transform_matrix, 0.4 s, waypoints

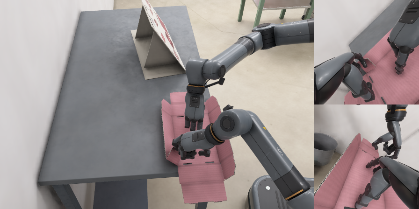R 575 -5 14, 1 1 -100, 8 100 1, 70, tips 14 -13 122, 29 104 124, 6 44 73, -13 40 66. L 594 138 49, 1 0 -100, -100 1 -1, 29, tips 17 -15 108, 27 -78 109, 6 -44 75, -13 -40 67. Base. Camera 628 674 845, 9 -68 -72, -99 -10 -3
right matrix: -0.997 0.076 0.008 0.575 0.076 0.997 0.013 -0.005 -0.007 0.014 -1.000 0.014; gripper: 0.070; thumb: 0.014 -0.013 0.122; index: 0.029 0.104 0.124; middle: 0.006 0.044 0.073; ring: -0.013 0.040 0.066
left matrix: -0.013 -1.000 0.013 0.594 -1.000 0.013 0.000 0.138 -0.001 -0.013 -1.000 0.049; gripper: 0.029; thumb: 0.017 -0.015 0.108; index: 0.027 -0.078 0.109; middle: 0.006 -0.044 0.075; ring: -0.013 -0.040 0.067
base: 0.000 0.000 0.000

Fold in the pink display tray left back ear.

right matrix: -0.996 0.084 0.000 0.575 0.084 0.996 0.009 -0.007 0.001 0.008 -1.000 0.000; gripper: 0.055; thumb: 0.017 -0.009 0.123; index: 0.029 0.101 0.125; ring: -0.013 0.040 0.065
left matrix: -0.013 -1.000 0.023 0.573 -1.000 0.013 0.000 0.198 0.000 -0.023 -1.000 0.050; index: 0.027 -0.077 0.109; middle: 0.006 -0.044 0.074
